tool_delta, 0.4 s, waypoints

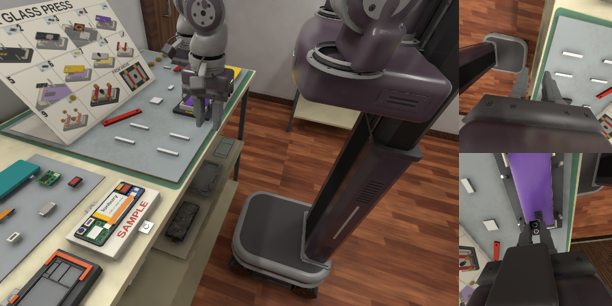R -93 328 634, -1 100 0, 96 1 -29, 20. L -30 304 431, 1 100 0, -95 1 30, 30. Base. Camera 1253, 4 68 73, 100 -6 0

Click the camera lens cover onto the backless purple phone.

R499502507500500500480 L500500500500500500499 B500500500
